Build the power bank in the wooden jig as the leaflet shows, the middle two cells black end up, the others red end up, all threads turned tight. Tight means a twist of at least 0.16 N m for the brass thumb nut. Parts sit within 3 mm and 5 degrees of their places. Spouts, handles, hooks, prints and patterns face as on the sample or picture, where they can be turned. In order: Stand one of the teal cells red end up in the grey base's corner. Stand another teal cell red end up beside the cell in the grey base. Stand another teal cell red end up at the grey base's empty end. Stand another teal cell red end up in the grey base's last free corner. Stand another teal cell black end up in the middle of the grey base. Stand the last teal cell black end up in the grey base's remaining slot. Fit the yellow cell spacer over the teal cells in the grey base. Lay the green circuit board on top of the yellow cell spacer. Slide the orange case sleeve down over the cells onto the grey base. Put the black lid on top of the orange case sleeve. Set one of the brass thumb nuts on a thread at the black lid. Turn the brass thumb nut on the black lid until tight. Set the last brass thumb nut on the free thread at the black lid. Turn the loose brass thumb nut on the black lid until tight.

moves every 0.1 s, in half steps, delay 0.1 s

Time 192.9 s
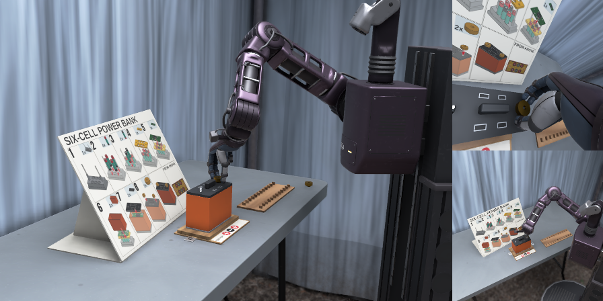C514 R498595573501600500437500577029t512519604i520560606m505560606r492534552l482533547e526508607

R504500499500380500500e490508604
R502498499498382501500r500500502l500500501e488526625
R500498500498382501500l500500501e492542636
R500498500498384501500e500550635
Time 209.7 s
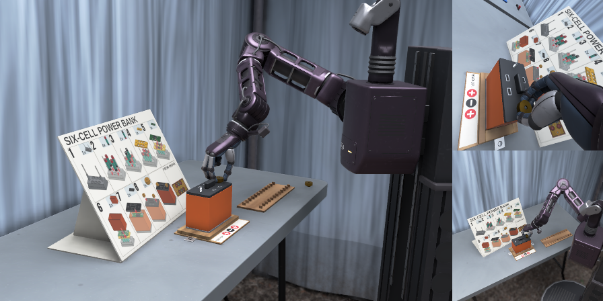C514 R499596573500600500407500464017t512525604i520553605m505556605r492533553l483533548e523518640

R499500498502568499500t504516495m500491497r500500498l500500498
R499500498500570500500t505519494i498490497m500489496r500500498l500500498e494480427
R500500500500572500500t506521492i498490496m500488495r500500498e499474423
R500500500500572500500t506523491i498489496r500500498l500500498e502476422
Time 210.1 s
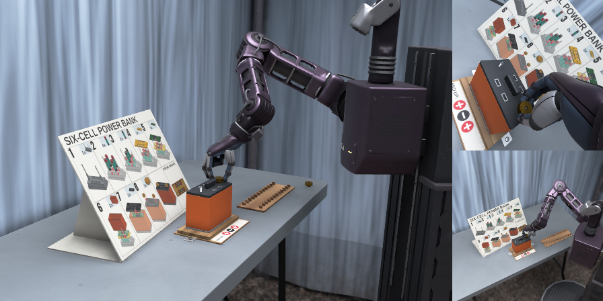C514 R498596573500600500400500509017t510524604i520552605m505556605r492533551l482533546e522515626

R502500499502572499500t507523491m499488495e507478422
R502500499502572499500m499487495r499501498l500501499e512476420
R500500500502572499500e516476423
R500498500500572500500t510522492l500501499e519480426
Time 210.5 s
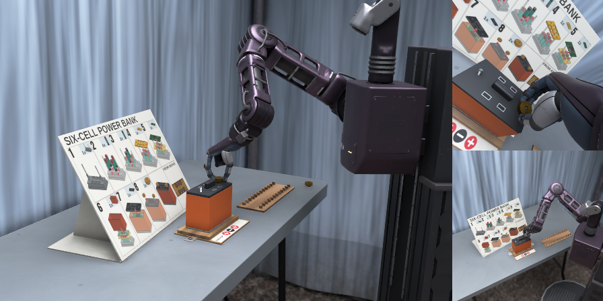C514 R498596573500600500416500554016t507526603i521551605m505556605r492534548l482534544e524510611

R500498500501564502500
R501498502501554502500t513522492r500501499l500501499
R503500501500538500500
Rt514522491m499486494r500501500
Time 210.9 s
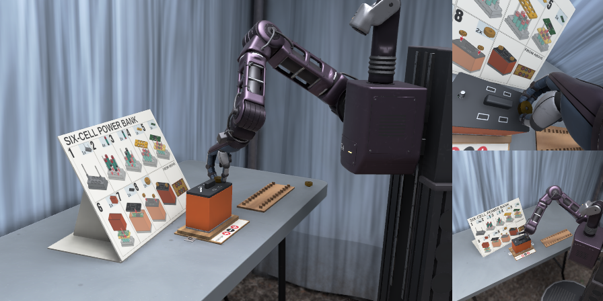C514 R498596573500600500443500582016t507525604i521550605m506557606r491534547l482535543e525510603

hold
Rt515523491r500501500
hold
Rt512518494i497493497m499489495
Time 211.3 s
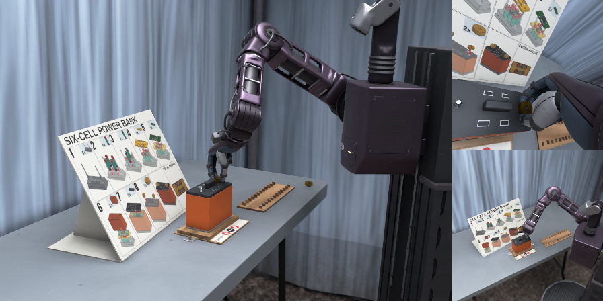C514 R498596573500600500448500585016t508525604i522551605m506557606r492535547l482535543e525511603

R503498501t504506499i499498499m499496499
Rt499499500i500501500m500501500r500499500
R503496501500502500500t500497500i500503500m500503500
Rt500495500i500505500m501505500
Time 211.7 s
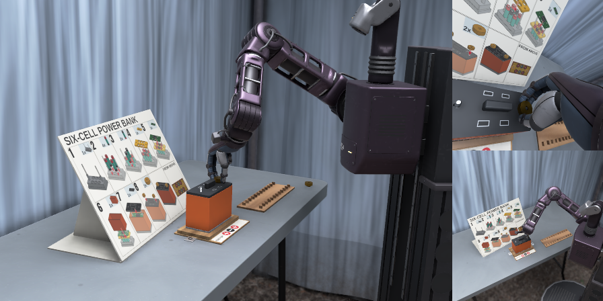C514 R498596573500600500448500585019t507523604i522552605m506558606r492535547l482535543e525511603

Rt504495500i500507500m500504500r500499503l500499503
Rt505497500i498506500m499500500
Rr500499506l500498505
R501494497i499501500l500500503
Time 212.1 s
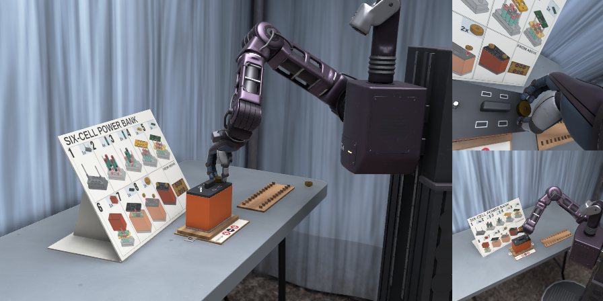C514 R498596573500600500448500586029t511518604i521560605m506561606r492534550l482534545e525511603

R502482499t501501501
R502464499r500500502l501500501
R502448499l501499502e524462506
R502444499i499500500e530456499
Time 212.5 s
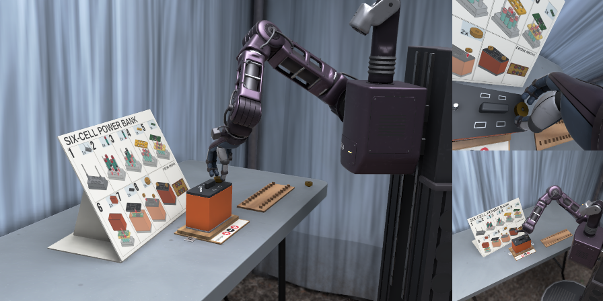C514 R498591573500600500448500586028t512519605i521560605m505560606r492533554l482534548e527507605

R502452499r500501501e526464501
R502470499
R501486497
hold
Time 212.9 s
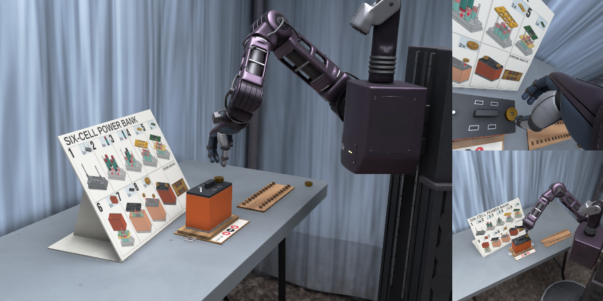C514 R498584573500600500448500586028t512519605i520560605m505560606r492534555l482533550e530502605

hold
R502500499
B500500499
B498497493
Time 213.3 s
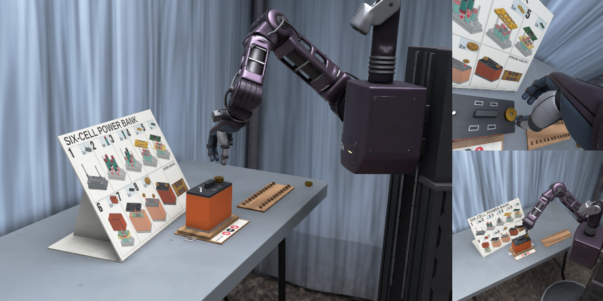C514 R498583573500600500448500586028t512519605i520560605m505560606r492534555l482533550e530502605

B494491483
B489484469
B485477457
B481472445
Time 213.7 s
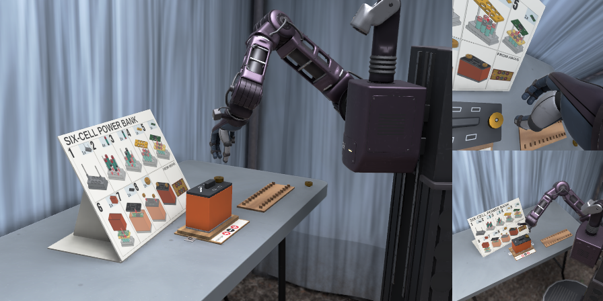C514 R501584587500600500455500589028t512519605i520560605m505560606r492534555l482533550e536502617

B478467437
B475464429
B473461423
R503498501 B471461421
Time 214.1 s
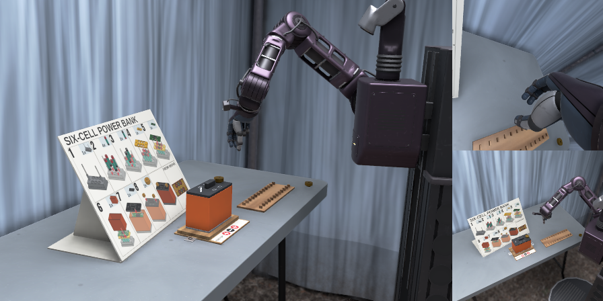C514 R515584625500600500474500597028t512519605i520560605m505560606r492534555l482533550e555502647

B471461421
B472461422
B474463425
B475465431
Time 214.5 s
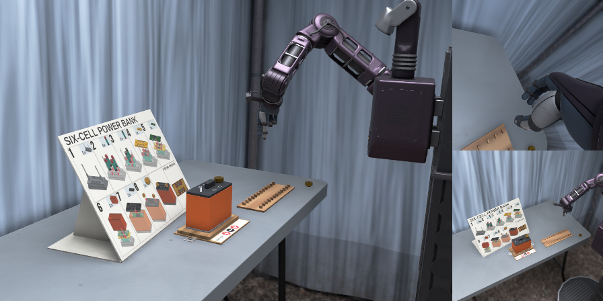C514 R535583658500600500494500600028t512519605i520560605m505560606r492534555l482533550e575502668

B478469439
B482474450
B487480461
B491486473
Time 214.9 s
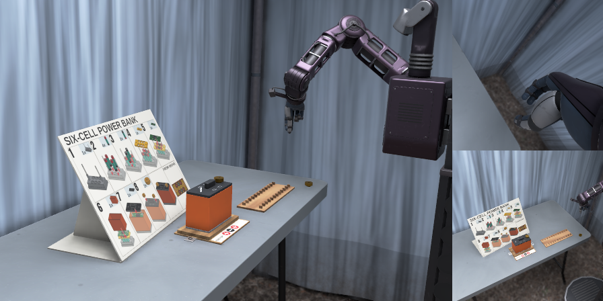C514 R558583682500600500511500599028t512519605i520560605m505560606r492534555l482533550e601502687

B496493486
hold
hold
hold
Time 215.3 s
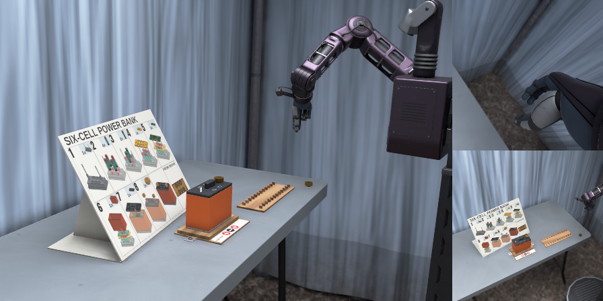C514 R563583687500600500514500599028t512519605i520560605m505560606r492534555l482533550e608502691

hold
R504498499500498500500t500499500m500501500
R502490493500490500500t500496500i500504501m500504500e507486491
R502484489500482500500e514476486
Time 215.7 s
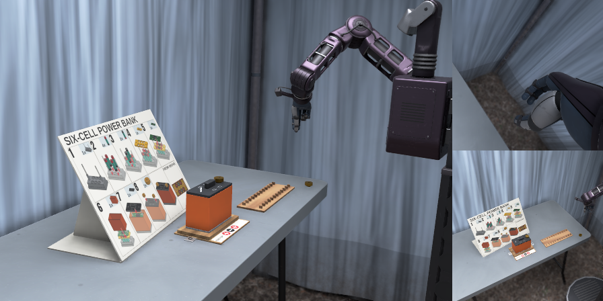C514 R563583687500600500513500599028t512519605i520560605m505560606r492534555l482533550e608502691

R504488483500470500500i500503500e519472482
R507498478500462500500
R507506478500458500500
R507506478500456500500
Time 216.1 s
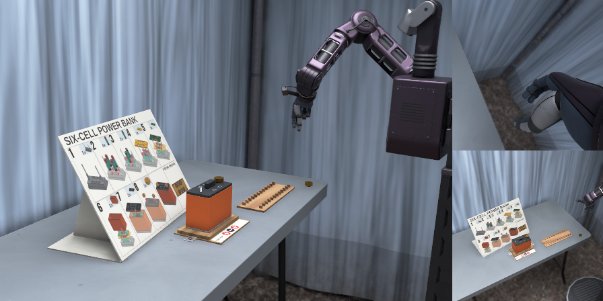C514 R564582684500600500493500600035t512516605i520564605m505564606r492534555l482533550e611498689

R507508480500456500500e512498521
R507508480500456500500
R506508481500456500500
R506508481500456500500
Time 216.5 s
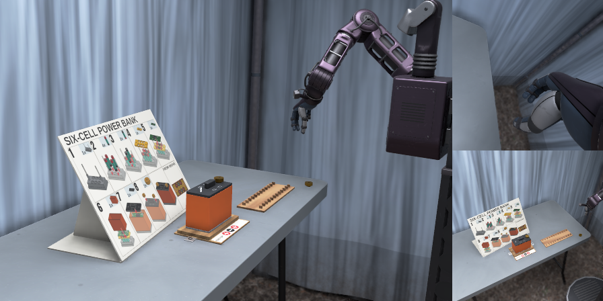C514 R565584680500600500461500592035t512516605i520564605m505564606r492534555l482533550e614497693

R506508481500456500500e513506527
R506508481500456500500e510518543
R504508481500456500500e511526551
R504506483500458500500e512522543
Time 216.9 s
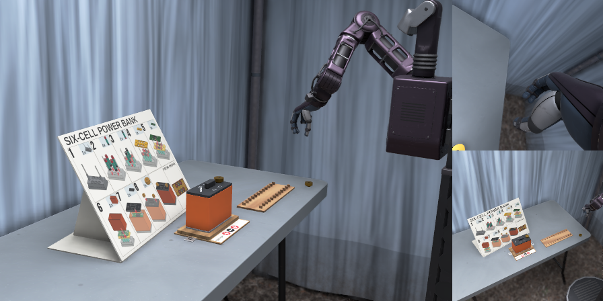C514 R566585677500600500436500577035t512516605i520564605m505564606r492534555l482533550e616500699

R504506483498458501500e512518538
R506506481498456501500e513526544
R506508481500456500500e513528544
R506510483500456500500e513522534
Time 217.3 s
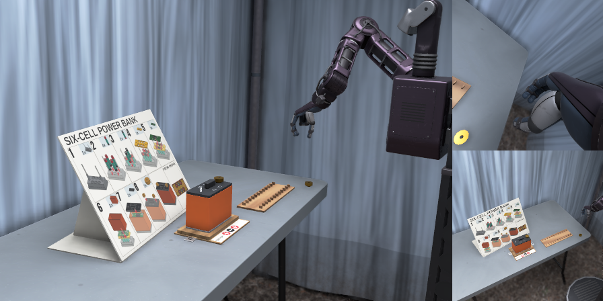C514 R567586674500600500417500556035t512516605i520564605m505564606r492534555l482533550e618504707

R506508483500456500500
R506506481500458500500
R506506481500456500500
R504508481500456500500
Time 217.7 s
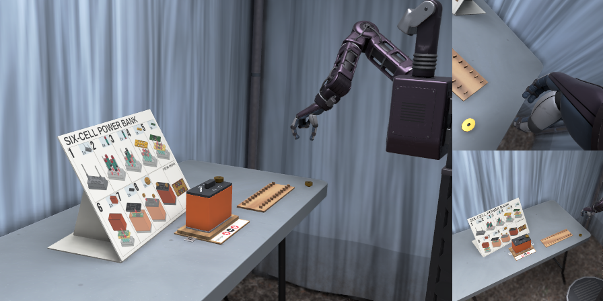C514 R568588671500600500406500533035t512516605i520564605m505564606r492534555l482533550e620506711

R504508483500456500500
R506508481500458500500
R506508481500458500500e512506515
R506508481500456500500e511504511
